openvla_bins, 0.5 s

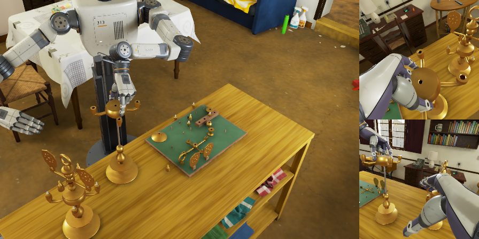R -574 17 1416, 61 40 68, 72 7 -69, 96, tips 15 -12 123, 21 106 124, 4 106 125, -13 107 122, -28 104 102. L -254 -50 1445, -34 82 47, -56 -58 60, 55, tips 15 1 125, 16 -93 126, 6 -45 63, -10 -43 55, -22 -42 51. Base. Camera 2156, 4 -75 -66

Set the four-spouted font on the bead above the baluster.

128 128 128 128 128 128 255 128 128 128 128 128 128 128 128 128 128 128 128 128 128 128 125 177 172 128 128 128 106 128 128 128 128 128 128 128 128 128 128 128 128 128 128 128 128 128 128
